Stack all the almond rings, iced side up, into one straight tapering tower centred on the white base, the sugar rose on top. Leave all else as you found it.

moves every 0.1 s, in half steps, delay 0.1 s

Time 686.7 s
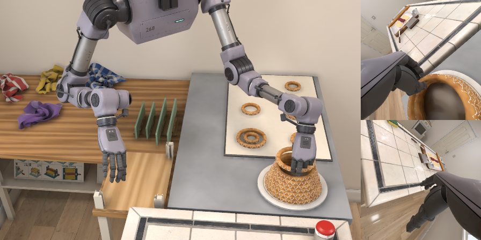C537 R435753528475596485553500415096t515488623i526605624m505606625r484606622l460602603e388734616 L591780551502599510524490596009t515464623i522440625m505439624r488457555l472460551e547725630

L504518502
L502518504494500500500
L502514504486500501500
L502512504484500503500
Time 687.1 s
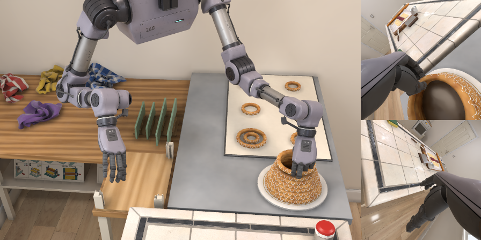C537 R435753528475596485553500415096t515488623i526605624m505606625r484606622l460602603e388734616 L592784551502600508524492597009t515464623i522440625m505439624r488457555l472460551e548726631

L500510502488500503500t500492497i500503499m500503499
Lt500498500i500501500m500501500
L500502500498500500500t500501500i500499500m500500499
Lt500501500m500499500
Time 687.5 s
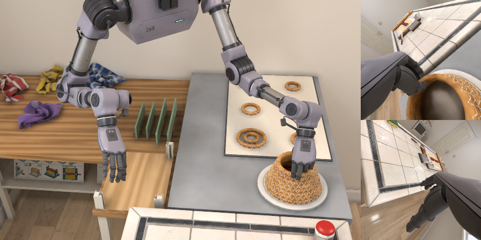C537 R435753528475596485553500415096t515488623i526605624m505606625r484606622l460602603e388734616 L592785551500600501524499597011t515464624i522439625m505438625r488457555l472460551e548727634

Lt500501500i500499500
Lt500501500i500499500m500499500
Lt500502500i500498500m500498500
hold
Lt500503500r500501503l500501502
Lt500503500i500499500r500502506l500501504
Lt500503501r500503507l500501504
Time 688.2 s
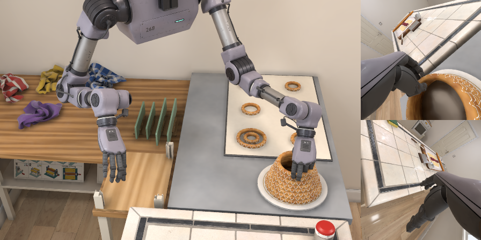C537 R435753528475596485553500415096t515488623i526605624m505606625r484606622l460602603e388734616 L592785551500600501524499597017t515468624i522437625m505436625r488458557l472461552e548727634

Lt500503501i500499501m500500501r500502506l500501505
Lr500500505l500501504
Li500499500r500500503l500501504
hold
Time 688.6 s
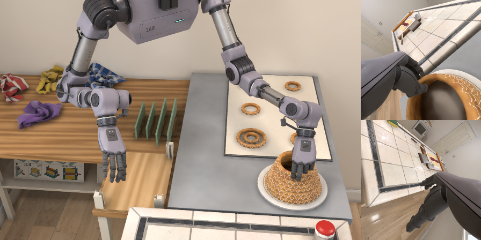C537 R435753528475596485553500415096t515488623i526605624m505606625r484606622l460602603e388734616 L592785551500600501524499597020t515471625i522435626m505436625r489460565l473462558e548727634

L500498500
L500488500
L498476502i500501500
L497466508
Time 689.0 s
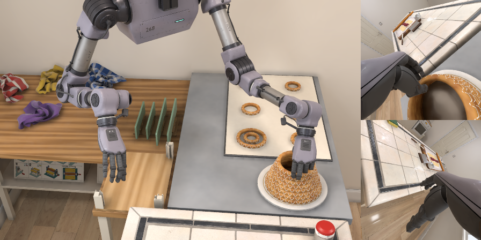C537 R435753528475596485553500415096t515488623i526605624m505606625r484606622l460602603e388734616 L592783551500600501524499597021t515471625i522435625m505436626r489460566l473462559e548727634

L493462517
L485470535
L476484554
L468496575
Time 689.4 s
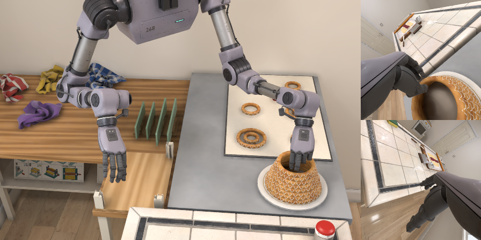C537 R435753527475596485553500415096t515488623i526605624m505606625r484606622l460602603e388734616 L589776557501600500524499597020t515471625i522436625m505436626r489460566l473462559e546731638

L465500585
L461502593
L461506595
L459512595500500502500
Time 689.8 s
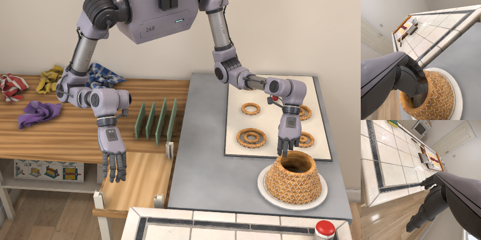C537 R435753528475596485553500415096t515488623i526605624m505606625r484606622l460602603e388734616 L581776578501600500524500597020t515471625i522436625m505436626r489460566l473462559e538740661

L461520591
L463530587
L465538585
L464546583
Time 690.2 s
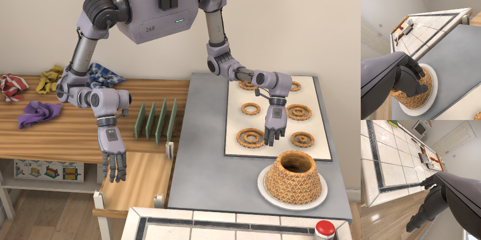C537 R435753528475596485553500415096t515488623i526605624m505606625r484606622l460602603e388734616 L573781595500600500524500597020t515471625i522436625m505436626r489460566l473462559e533742678

L464552583
L466552579
L470552577
L473550566
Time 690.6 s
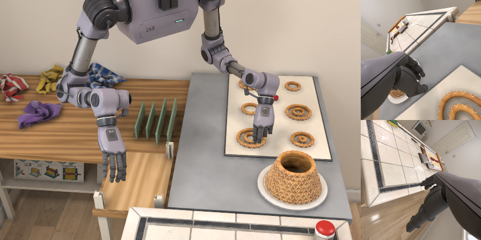C537 R435753528475596485553500415096t515488623i526605624m505606625r484606622l460602603e388734616 L566792613500600500524500597020t515471625i522436625m505436626r489460566l473462559e527739698

L478544552
L486534531
L493524515
L498512502
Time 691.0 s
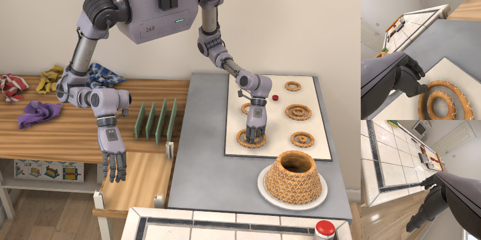C537 R435753528475596485553500415096t515488623i526605624m505606625r484606622l460602603e388734616 L562801623500600500524500597020t515471625i522436625m505436626r489460566l473462559e523736709

hold
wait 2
L500500500
L500502500
L498510498
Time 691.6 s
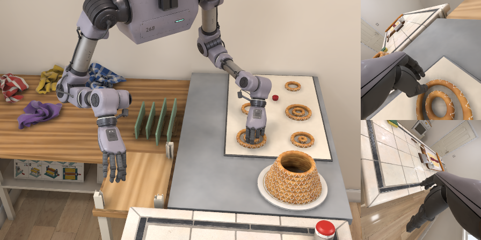C537 R435753528475596485553500415096t515488623i526605624m505606625r484606622l460602603e388734616 L562802623500600500524500597020t515471625i522436625m505436626r489460566l473462559e523736708

L498520496
L498528496
L498532498
L500528498
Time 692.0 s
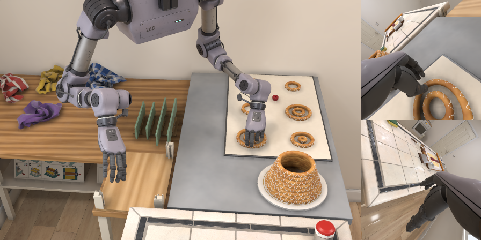C537 R435753528475596485553500415096t515488623i526605624m505606625r484606622l460602603e388734616 L561807622500600500524500597020t515471625i522436625m505436626r489460566l473462559e522737706

L500522498t500497500i500501500m500502500
L500514500t501497499i500501500
Lt501493498i500502499m500503498r500500499l500500499
L500504500t501488497i500505499m500505498r500500497l500500497
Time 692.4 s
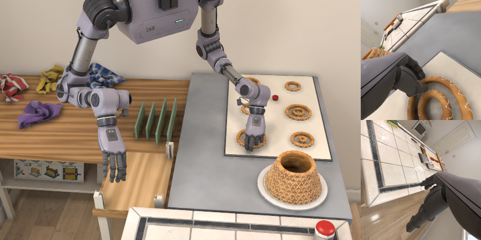C537 R435753528475596485553500415096t515488623i526605624m505606625r484606622l460602603e388734616 L561811622500600500524500597017t515470624i522437625m505437625r489460566l473462559e522738704

Lt501488497i500505499m500505498
Lr500500497
Li500503499m500505498r500500497l500500498
Ll500500498
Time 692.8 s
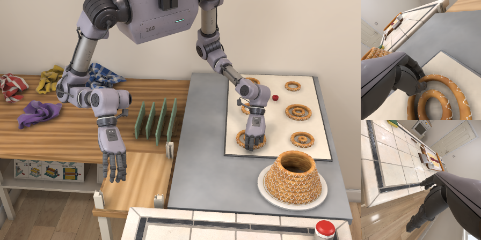C537 R435753528475596485553500415096t515488623i526605624m505606625r484606622l460602603e388734616 L561811622500600500524500597010t515464623i522440624m505439624r489460563l473462556e522738704

Lr500500497l500500498
Lt501492497i500503499r500499497l500499498
hold
L500496500t501492498r500499498l500499498
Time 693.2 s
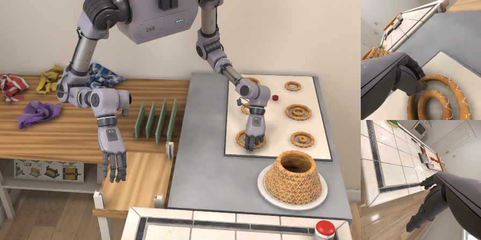C537 R435753528475596485553500415096t515488623i526605624m505606625r484606622l460602603e388734616 L561811622500600500524500597009t515464623i522440624m505440624r488460558l473462554e522738704

L500484500502500498500
L500466498506500498500
L501450492508500499500i500504499m500504499r500499499l500499499
L506438479508502497500
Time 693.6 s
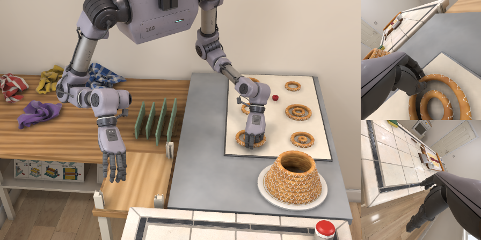C537 R435753528475596485553500415096t515488623i526605624m505606625r484606622l460602603e388734616 L561807622501600502524498597009t516464624i522440624m505440624r488459557l473461552e521738705

L513432465508504497500
L522432446506506500500t500490497m500504499r500499499l500499499
L529436432504508500500
L530442423502508500500
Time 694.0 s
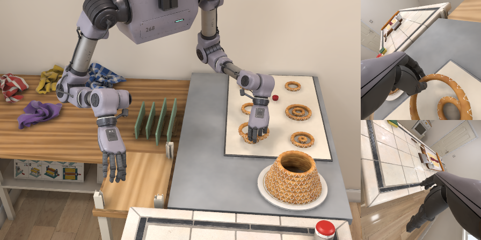C537 R435753528475596485553500415096t515488623i526605624m505606625r484606622l460602603e388734616 L565792613502600507527492596009t515464624i522440624m505441624r488457556l472460551e524741693

L530442419500508500500
L532446419500508500500
L534450417500510500500
L532458419500510500500
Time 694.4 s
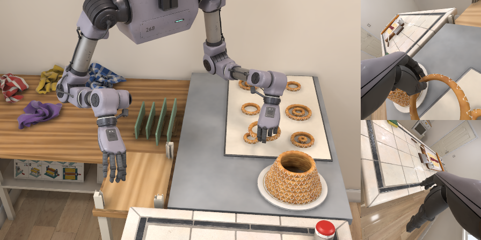C537 R435753528475596485553500415096t515488623i526605624m505606625r484606622l460602603e388734616 L570781598503600508533492594009t515464624i522440624m505440625r488457555l472460551e530742678

L530474425500508500500
L530486423500508500500
L533492415500508500500
L537494407500510498500
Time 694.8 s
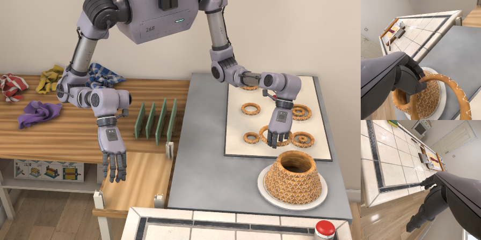C537 R435753528475596485553500415096t515488623i526605624m505606625r484606622l460602603e388734616 L578775578503600508540492591009t515464624i522440624m505440625r488457555l472460551e539738653

L537496407500510498500
L533498413500510500500
L528500426498508500500
L520504448498506498500
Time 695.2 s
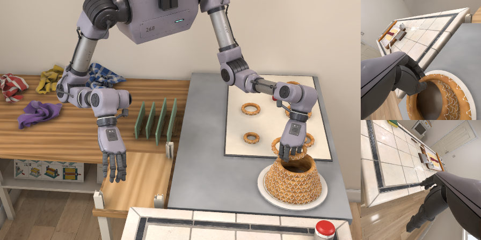C537 R435753527475596484553500415096t515488623i526605624m505606625r484606622l460602603e388734616 L586774559503600508547492588009t515464624i522440624m505440625r488457555l472460551e547728634

L512508471
L505508490
L502504498
hold
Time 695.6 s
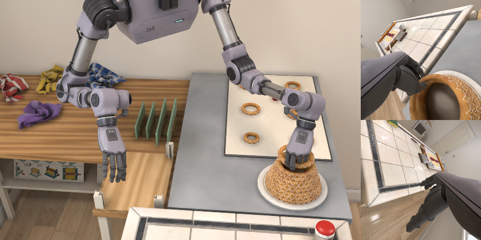C537 R435753528475596485553500415096t515488623i526605624m505606625r484606622l460602603e388734616 L588776553504600507548492587009t515464624i522440624m505440625r488457555l472460551e549725630

hold
L500504500502500498500
L502510500504500498500
L502516498502500498500
L502518500
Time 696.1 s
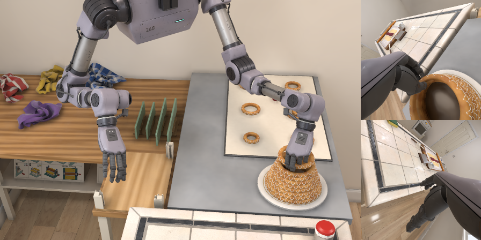C537 R435753528475596485553500415096t515488623i526605624m505606625r484606622l460602603e388734616 L588777553505600508548490587009t515464624i522440624m505440625r488457555l472460551e549725630

L502518502494500502500
L502516502489500507500
L502512504489500507500
L502510502490500507500t501493498i500503500
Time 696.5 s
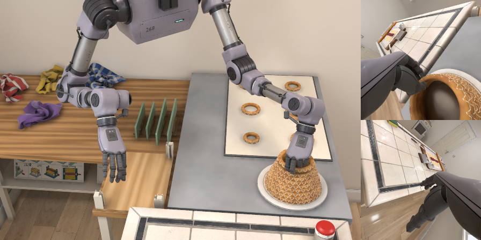C537 R435753528475596485553500415096t515488623i526605624m505606625r484606622l460602603e388734616 L589781553502600503548496587009t515464624i522440624m505440625r488457555l472460551e550726632

Lt500498500i500501500m500501500
Lt500501500i500500499m500500499
Lm500499500
Lt500501500i500499500
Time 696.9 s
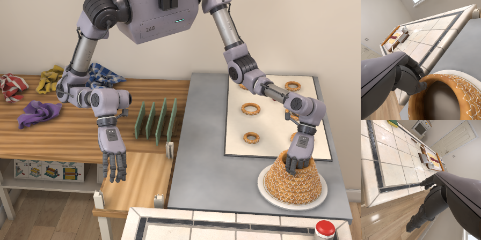C537 R435753528475596485553500415096t515488623i526605624m505606625r484606622l460602603e388734616 L589782553500600500548500588010t515465624i522439625m505440625r488457555l472460551e551726633

Lt500501500i500499500m500499500
Lt500502500i500497500m500498500
Lt500502500i500498500m500498500
Lt500503500m500498500r500501502l500501501
Lt500503500i500500501m500498500r500501505l500501504
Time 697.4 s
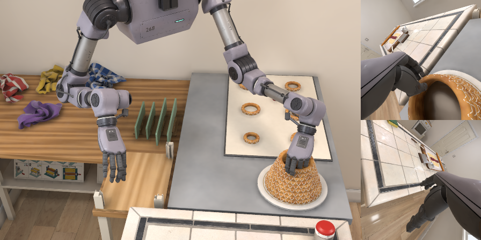C537 R435753528475596485553500415096t515488623i526605624m505606625r484606622l460602603e388734616 L589782553500600500548500588016t515468624i522436624m505437625r488457555l472460551e551726633

Li500500501r500502507
Lt500502500i500499500r500502507l500501505
Li500499500r500501505l500501504
Lr500500503l500501504
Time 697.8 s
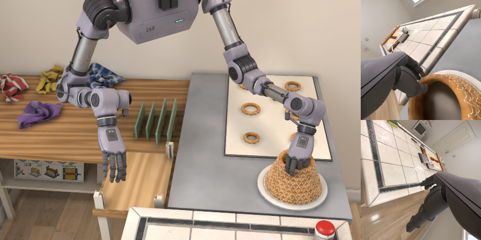C537 R435753528475596485553500415096t515488623i526605624m505606625r484606622l460602603e388734616 L589782553500600500548500588020t515471624i522436625m505436625r489460564l473461557e551726633

Lr500500502l500501503
L500498500
L500488500
L500476502
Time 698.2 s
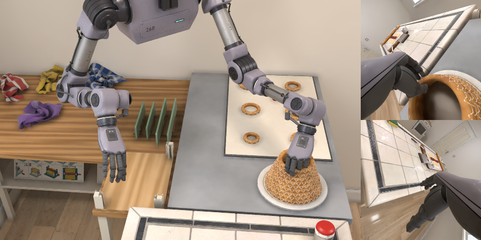C537 R435753528475596485553500415096t515488623i526605624m505606625r484606622l460602603e388734616 L589781553500600500548500588020t515471624i522435625m505436625r489460566l473462559e551726633

L503464510t500497500i500501500m500501500
L506460524t500500501m500500501
L512472545t500497500m500501500
L517486567t500501500m500499500
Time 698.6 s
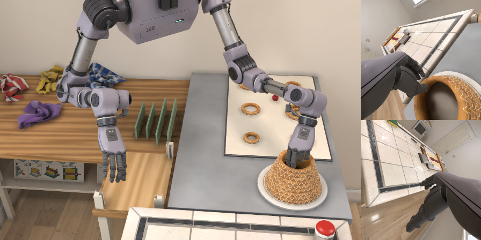C537 R435753527475596485553500415096t515488623i526605624m505606625r484606622l460602603e388734616 L590773558501600500548500588019t515470625i522436625m505436625r489460566l473462559e551728638

L521498587
L526500600
L526502606
L526504606i500499500
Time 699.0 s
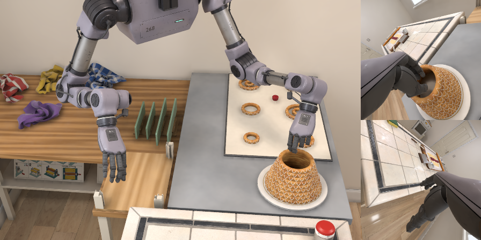C537 R435753528475596485553500415096t515488623i526605624m505606625r484606622l460602603e388734616 L594773576501600500548500588020t515470624i522436625m505435625r489460566l473462559e555733652

L526510602m500501500
L526516604
L526520604
L526524600
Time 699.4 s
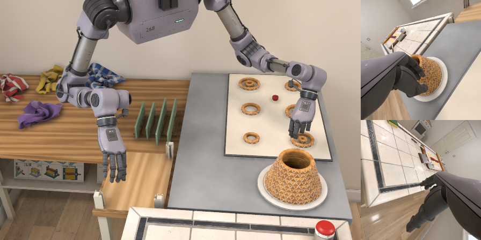C537 R435753528475596485553500415096t515488623i526605624m505606625r484606622l460602603e388734616 L601776601501600500548500588020t515470624i522435625m505436625r489460566l473462559e565730684

L526530600
L524534598
L524534598
L526534598
